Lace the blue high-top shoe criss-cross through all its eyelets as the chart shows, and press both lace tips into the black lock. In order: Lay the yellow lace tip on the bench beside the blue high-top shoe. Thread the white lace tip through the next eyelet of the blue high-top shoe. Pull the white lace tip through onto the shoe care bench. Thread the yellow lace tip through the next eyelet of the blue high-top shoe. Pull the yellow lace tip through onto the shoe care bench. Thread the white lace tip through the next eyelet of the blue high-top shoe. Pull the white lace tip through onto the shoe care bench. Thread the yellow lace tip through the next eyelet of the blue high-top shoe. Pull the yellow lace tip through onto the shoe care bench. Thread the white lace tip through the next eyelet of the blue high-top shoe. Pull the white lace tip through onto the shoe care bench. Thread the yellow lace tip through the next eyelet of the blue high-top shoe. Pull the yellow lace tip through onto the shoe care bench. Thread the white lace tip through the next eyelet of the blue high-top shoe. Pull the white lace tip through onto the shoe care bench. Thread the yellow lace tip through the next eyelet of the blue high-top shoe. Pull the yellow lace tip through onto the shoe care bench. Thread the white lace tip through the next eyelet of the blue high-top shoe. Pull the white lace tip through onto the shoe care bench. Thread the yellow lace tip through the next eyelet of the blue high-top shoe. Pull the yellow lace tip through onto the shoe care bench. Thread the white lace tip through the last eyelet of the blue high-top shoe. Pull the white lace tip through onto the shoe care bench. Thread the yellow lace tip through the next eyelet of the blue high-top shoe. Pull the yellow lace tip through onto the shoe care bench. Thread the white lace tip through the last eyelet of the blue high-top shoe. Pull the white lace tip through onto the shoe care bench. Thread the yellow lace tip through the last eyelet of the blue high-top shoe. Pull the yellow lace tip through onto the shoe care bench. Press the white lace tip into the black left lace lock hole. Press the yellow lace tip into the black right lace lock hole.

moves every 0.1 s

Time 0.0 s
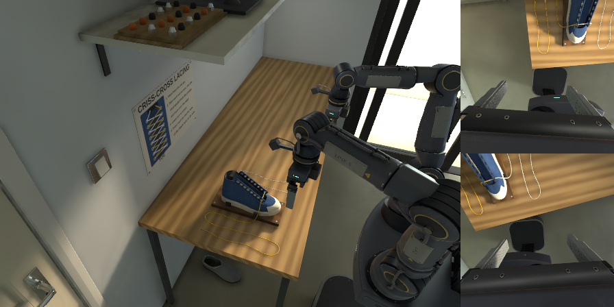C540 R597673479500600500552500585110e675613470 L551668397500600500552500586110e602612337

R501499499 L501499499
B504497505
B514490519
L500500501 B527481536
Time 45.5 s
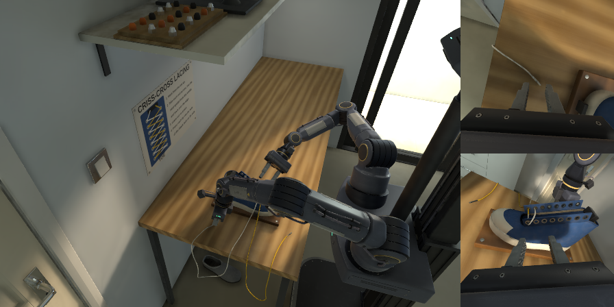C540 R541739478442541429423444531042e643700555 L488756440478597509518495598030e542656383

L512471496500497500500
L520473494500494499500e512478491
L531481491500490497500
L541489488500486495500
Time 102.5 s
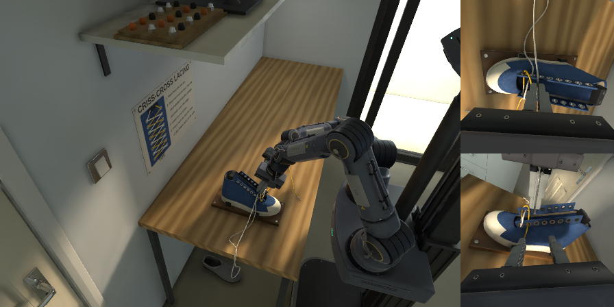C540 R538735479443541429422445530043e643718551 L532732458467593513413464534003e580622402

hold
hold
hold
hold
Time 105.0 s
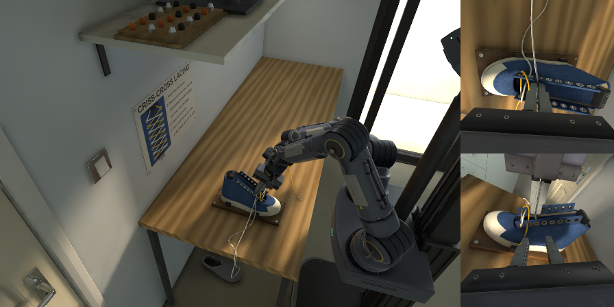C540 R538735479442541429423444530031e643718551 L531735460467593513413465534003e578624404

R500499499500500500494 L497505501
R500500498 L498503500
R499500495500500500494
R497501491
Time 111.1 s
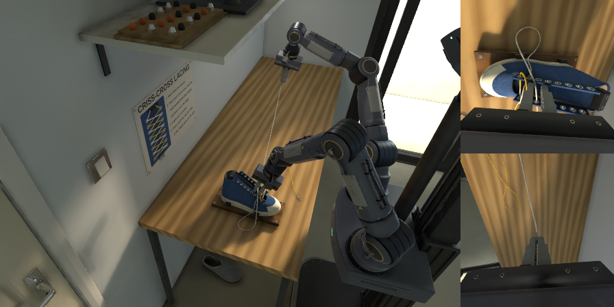C540 R565664570489598519408483534003e640636533 L530735459467594513413465534013e577624404

R514473539520500506500
R513472540520500507500e518492493
R513472539520500507500e518493494
R513472538519501507500
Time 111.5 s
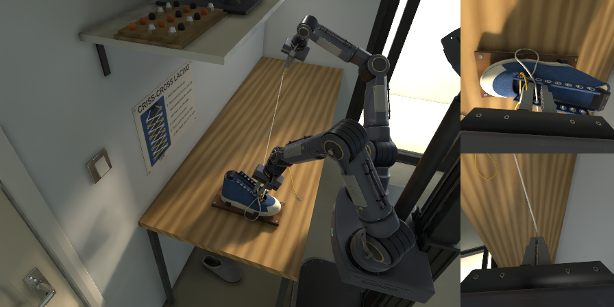C540 R570653587481587545410467527003e647632530 L530735459467594513413465534013e577624403

R514472537519501507500
R514471537519500507500
R514471537519500506500
R514471537519500506500e513499497
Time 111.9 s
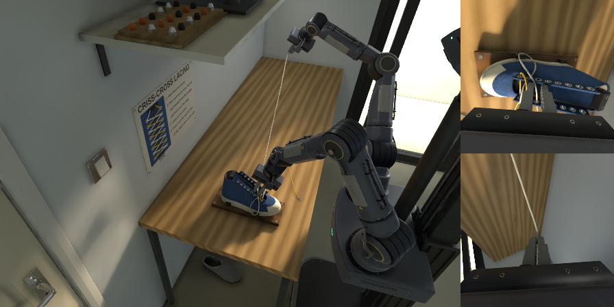C540 R576642603475571566414453517003e653629526 L530735459467593513413465534013e577624403

R514470537519501507500e512501499
R514471536519501507500
R514470535518500507500
R515470535518500506500 L502497498
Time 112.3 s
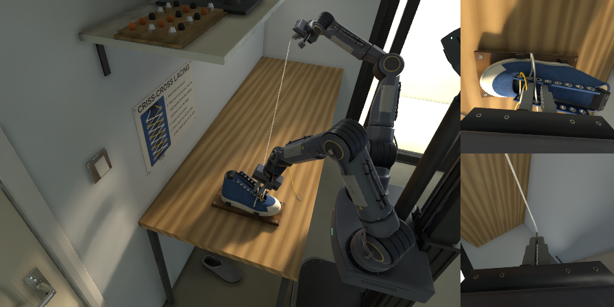C540 R581630618470549582418442504003e658629526 L530735459467593513413465534013e577624403

R514471534516500505500 L504494497
R513474532512501504500 L507489497
R511477528508500503500 L509485496
R509480524 L510484496
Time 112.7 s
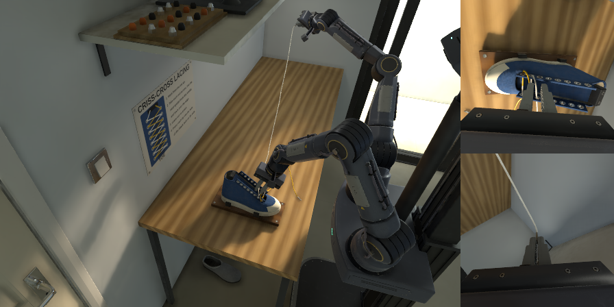C540 R587620632468532589422438494003e657632529 L532731458467593513413464534013e580622401

R507485518 L509486495
R504490511 L507490497
R503493506 L504493497
R502496502
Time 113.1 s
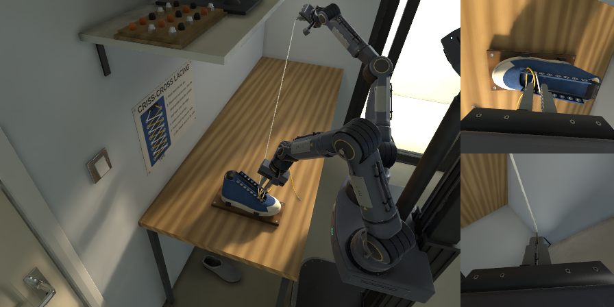C540 R588616638467531589422438493003e652636533 L535726457467593513413464534013e582619398

hold
hold
L501499499
hold
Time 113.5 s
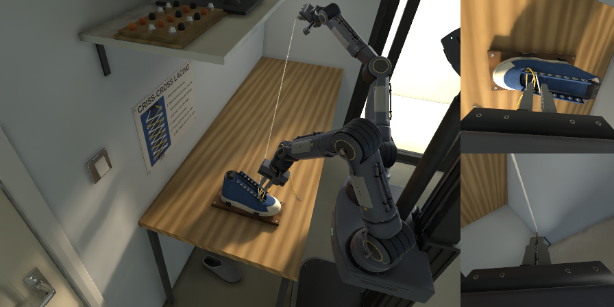C540 R589615638467531589422438493003e651636533 L535726457467593513413465534013e582619398

R501498497
R501498496
hold
hold
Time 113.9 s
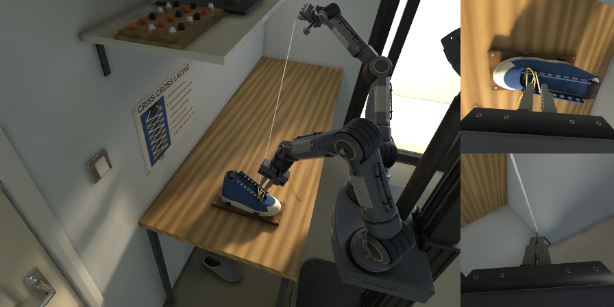C540 R589615638467531589422438493003e652635533 L535726457467593513413465534013e582619398

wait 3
R500500496499501501500 L500498498500502500500
R497503492497501501500 L499498497499505500500
R493508485494502501500e498499500 L498497494498508500500
R488512479490502501500 L497497493498512499500
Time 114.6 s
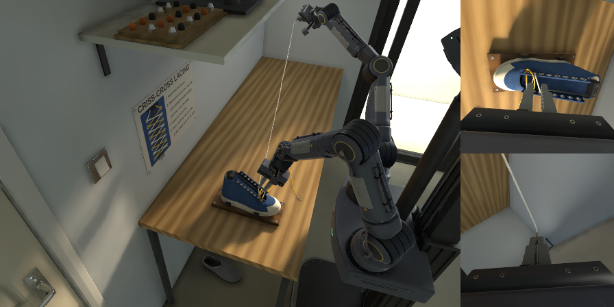C540 R587617635468535588423437497003e651635533 L535726456468594513415465540013e581619396

R485517473486503502500 L495496491497516499500
R481520467484503502500 L494496490496518499500
R479523463482504502500 L494496489496519499500
R478523462481505503500 L495496489496519498500
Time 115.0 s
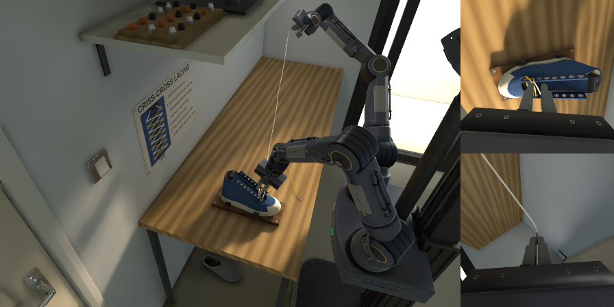C540 R579625624471552580425436514003e648633531 L532724453473595516427469561013e577620389

R477524462481505503500e481503502 L494496489496519498500
R478523462481504502500e481505503 L494496489496519499500
R479523463481504502500e481505503 L495496489496519499500
R479523462481504503500e481504502 L495496489496518499500
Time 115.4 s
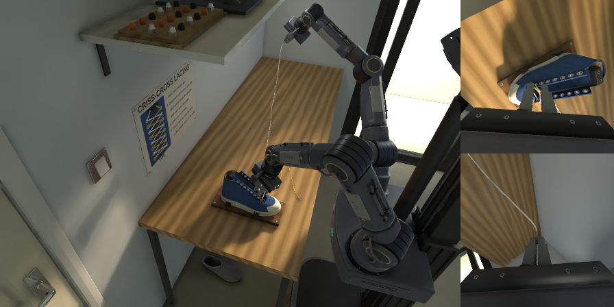C540 R569635608473571566429440536003e641634532 L530723449479596517446475580013e572621382

R478523462482504503500e481505502 L495496489496518499500
R477523460481504503500e480506502 L494496489495519499500
R477523460481504502500e479507503 L494496489495520499500
R477523461481505502500 L494496489496520498500
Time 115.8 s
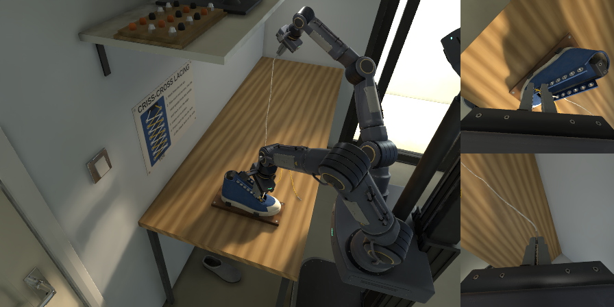C540 R560645593474584547434449555003e634636533 L527721445485598515469481593013e569623377

R477523463483507502500 L495496488496519498500
R477523464485509502500 L495496488496518499500
R476526464486511501500 L495496488496519499500
R475528464487513500500 L494496489496519499500e490508492
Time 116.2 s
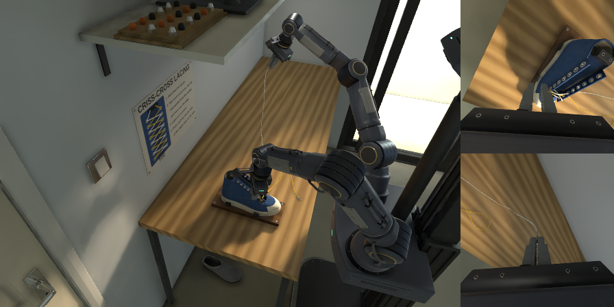C540 R550655579476592530443461573003e627639533 L525720440491599513494487599013e566625373

R474529465489515499500 L493496488495519499500
R474528467490515498500e473514500 L494496488495519499500
R475529467490516498500e471516499 L495495488496519499500
R475529467490517498500 L494496489496519499500
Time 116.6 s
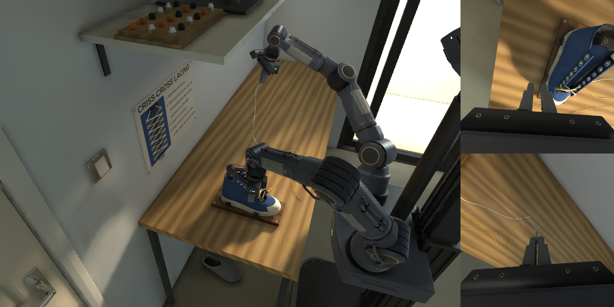C540 R538668566483596520460475588003e616644533 L522719436495600508521493597013e563628370

R474530466490517498500 L494496488496519498500
R473529468490516499500 L494496488496519498500
R473530472491516500500 L494496489496519499500
R473531474492516501500 L495497490497518501529
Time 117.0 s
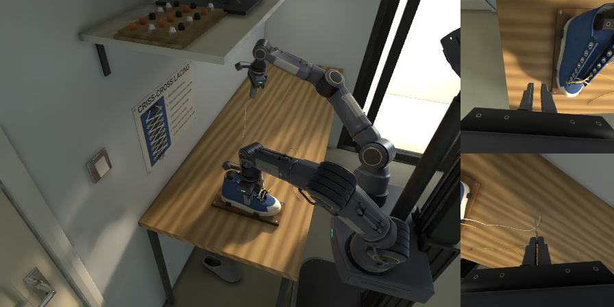C540 R527680553489599510482488598003e605650531 L519717432499600504547497588013e561630369

R470534478494516503500 L496499493500517503500
R467538481496517505500e480522499 L497501496502517505500
R466539486498517507500e482523500 L498503499505516507500
R465541489499517508500e483524499 L500505502508515508500
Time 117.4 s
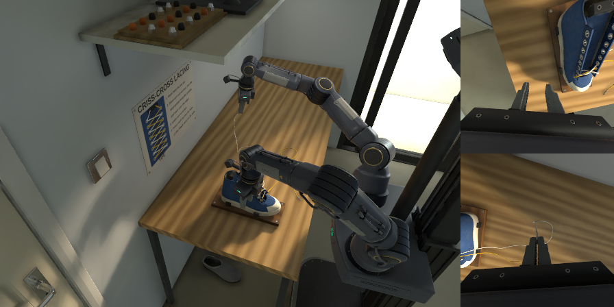C540 R513696546485599507507494600003e597658530 L517718430494600507567499574037e562629366

R466541490499516508500 L501506502509514509500
R466543488499516507500 L501506503509515509500
R469543486499513506500 L501505504509515509500
R473543483499511505500 L500505504509515509500
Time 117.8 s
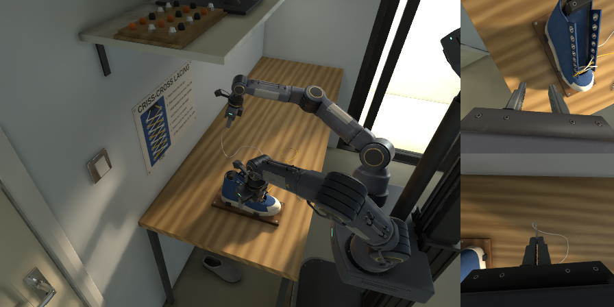C540 R499714542478597509529498596003e590667528 L517720432485596521581500558042e564629359

R479542479499507504500 L501505504510514509500
R483543475499504502500e486524493 L501506503510514510500
R487544471499502501500e485524493 L501505503510515510500
R491543470498502500500e488523493 L501504504509515509500
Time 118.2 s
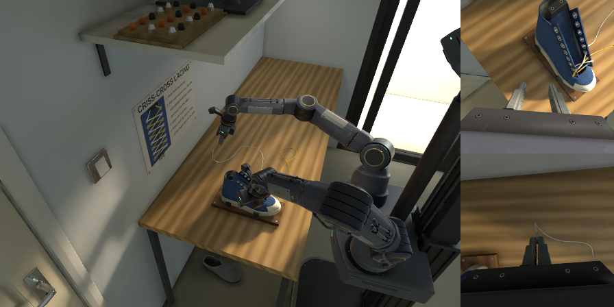C540 R491732532476597509536500593003e584676525 L517723433478590538591505541042e565630353

R498540471498503500500e493519497 L502505504509514509500
R505537473498505500500e497515501 L503505504509514509500
R514532475498508500500e504510507 L503505503509515509500
R520528476497510500500e507507510 L502505503509515509500
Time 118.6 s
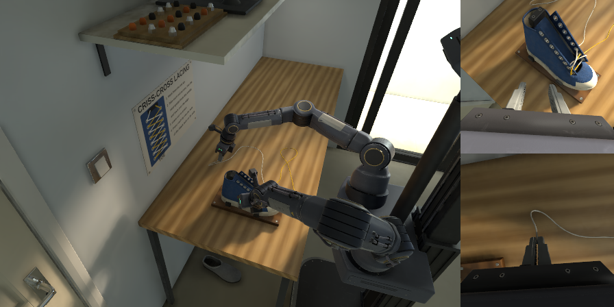C540 R492748521477597508543502590003e583682526 L518725435477581554597513522042e563635345

R526523478497509501500e512501514 L502505504509514509500
R530518479498508501500e514499515 L503504504509515509500
R533513481499505500500 L504504504509515509500
R531509484 L503505503510515509500
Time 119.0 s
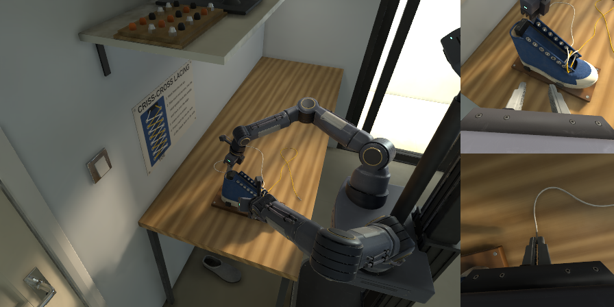C540 R503756512477597509552505585003e589681532 L518727437481571568597523503042e558648334

R527506487500501500500 L503505503510515509500
R522504489 L503504503509514509500
R516503493 L504504503509514509500
R510502496 L504504503509515509500
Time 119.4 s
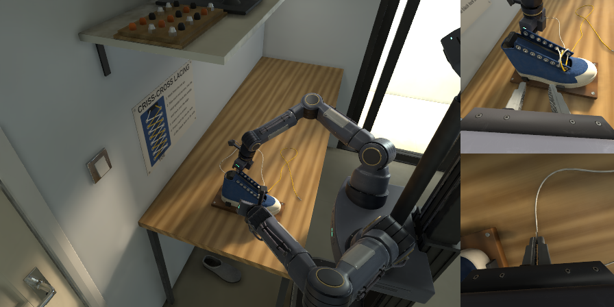C540 R513758507476597509553505585003e594678535 L520729438488559580592536487042e555670322

R505500498 L503504503509515509500
L504504503509514509500
L505506505509513509500
L506507507508512508500
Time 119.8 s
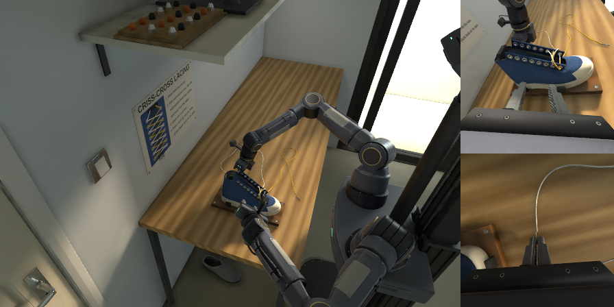C540 R514759507477597509553505585003e594678535 L521731439498547588583550475042e555695317

L506508509506509506500
L507509510504506504500
L506508510
L504505508500501500500
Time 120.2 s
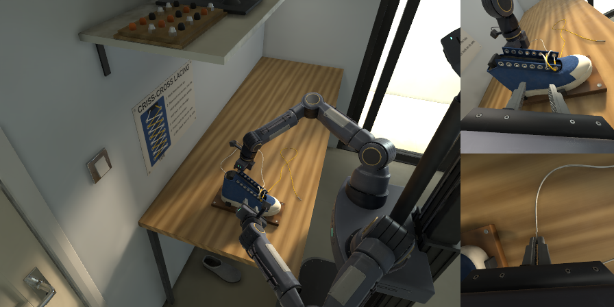C540 R514759507477597509553505585003e594678535 L523735443504541591577556471042e555706319

L503503504
hold
hold
hold
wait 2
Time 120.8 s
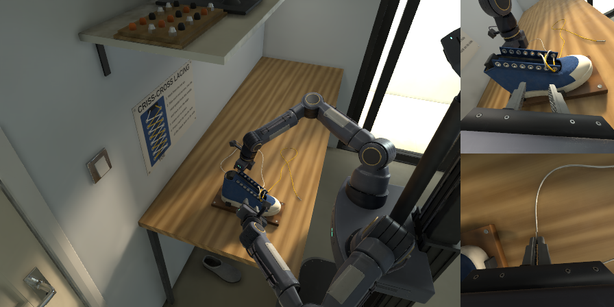C540 R514759507477597509553505585003e594678535 L523736444505542591578556470042e554706320

R500500502 L500499501
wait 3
R501499500500500500527
hold
R501499500
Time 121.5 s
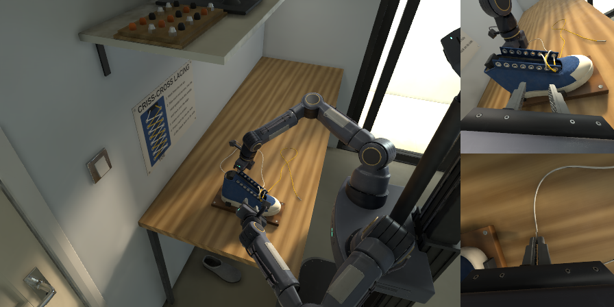C540 R513759507477597509553505585003e594678536 L523736444505542591578556470042e554706320

hold
hold
hold
hold
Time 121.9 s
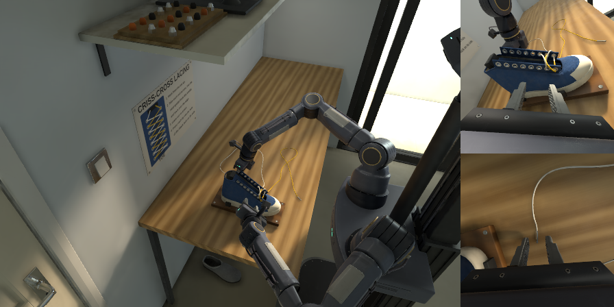C540 R513759507477597509553505585030e594678536 L523736444505542591578556470042e554706320

R502496500e500503501
R502491499 Le500506502
R504484499
R506476498
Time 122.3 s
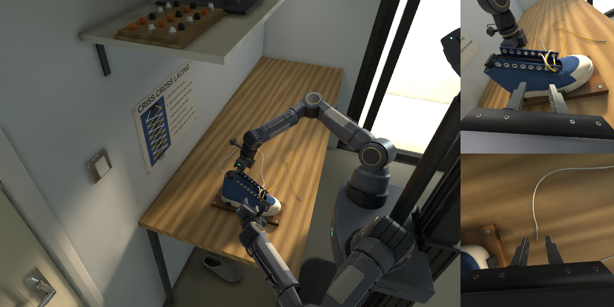C540 R514756507477597509553505585030e595677536 L523736444505542591578556470042e554707320

R511472496499502499500
R517473494499503498500
R527481491498505498500e512485504
R536488486498508497500e515486506
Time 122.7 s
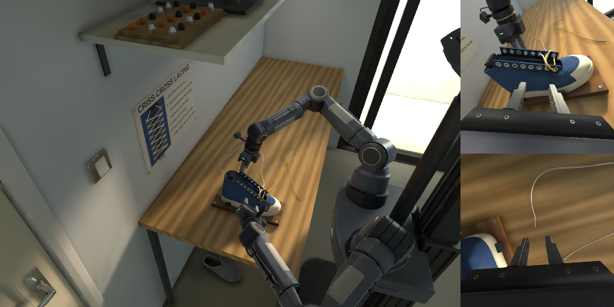C540 R520746504479597508557505582030e600669537 L523736444505542591577556470042e554707320

R545496483497510496500e516487506
R550500480497512495500e516487506
R552503480496512495500e516488505
R552503480496512495500e515489504
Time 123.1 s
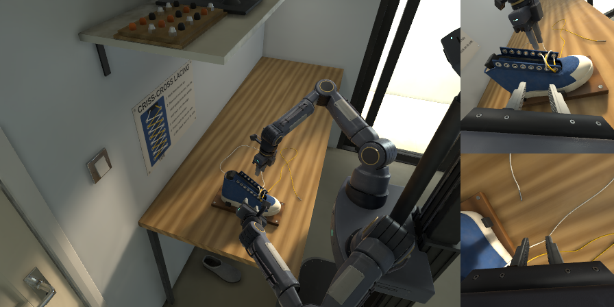C540 R539745497486599507569505572030e606664539 L523736444505542591577556470042e554707320

R552503481496512495500e516489504
R552503480496512495500e514491503
R550502480497512495500e512492502
R549502480497512495500e511492502
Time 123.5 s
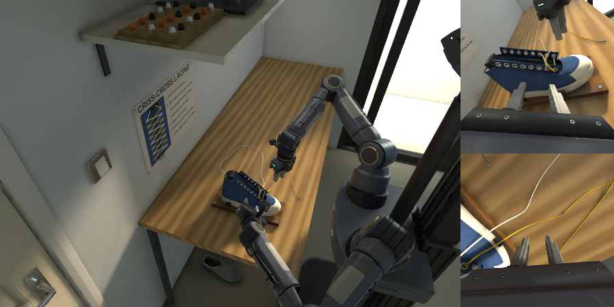C540 R560746489493600504580504559030e613659541 L523736444505542591577556470042e554708320

R546502482497511495500e510493502
R540502485497509495500
R529502489497506497500
R519501493498504498500
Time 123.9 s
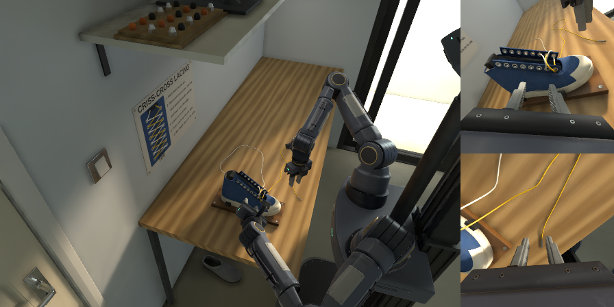C540 R576747482499600501588501548030e617656541 L523736444505542591577556470042e554707321

R509500496
R503499498500501499500
hold
hold
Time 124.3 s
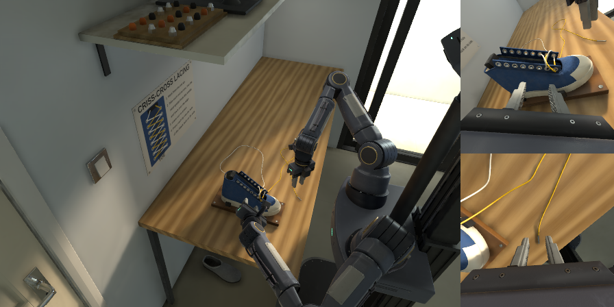C540 R578747481500600500589500546030e617656541 L523736444505542591578556470042e554707321

R502504499500500500494
R503509498
R504518496e489515502
R504524495e485520503
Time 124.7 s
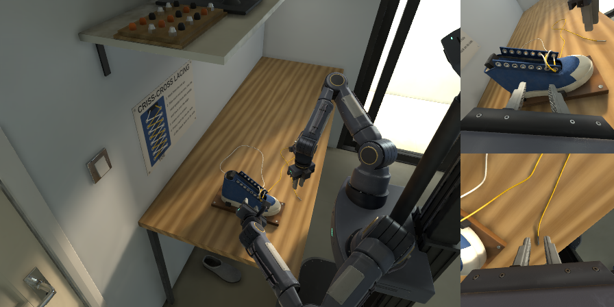C540 R579751480500600500589500546024e615658541 L523736444505542591577556470042e554707321

R504527494500500500494e483522502
R503525495
R503520497
R502514498
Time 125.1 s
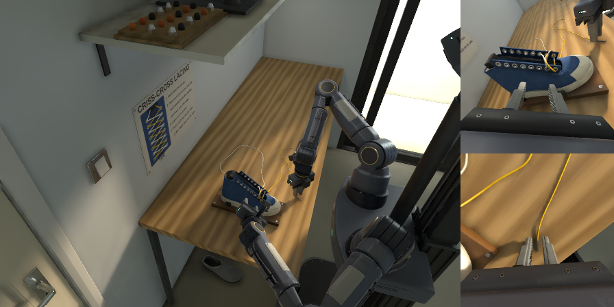C540 R580762479500600500589500546018e608666541 L523736444505542591578556470042e554707321

R501508499
R501504500
hold
R501501500500500500494
hold
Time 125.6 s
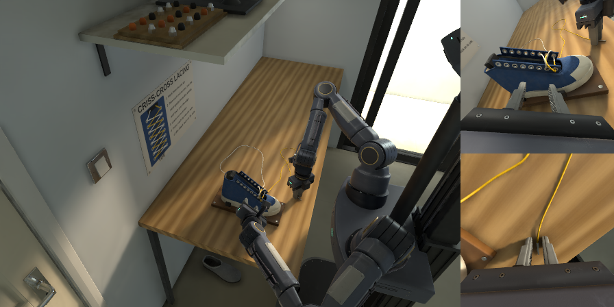C540 R580764478500600500589500546018e607668541 L523736444505542591577556470042e554707321

hold
hold
R501501500500500500496
R501501500
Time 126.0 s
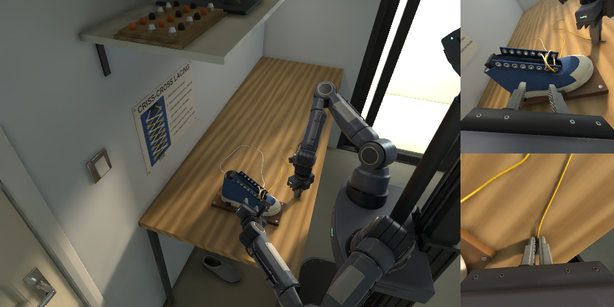C540 R580764478500600500589500546006e607668541 L523736444505542591577556470042e554707321

R501501500500500500497
hold
hold
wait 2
R501495500500500500504
